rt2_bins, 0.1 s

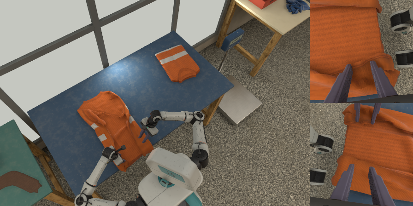R 422 -80 86, 0 44 -90, 100 1 0, 34. L 413 107 18, 1 -26 -97, -100 -1 0, 43. Base. Camera -91 250 1684, 38 -32 -87, -60 -80 3

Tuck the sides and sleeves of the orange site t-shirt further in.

0 128 128 128 128 128 128 188 128 128 128 128 128 128 178 128 128 128
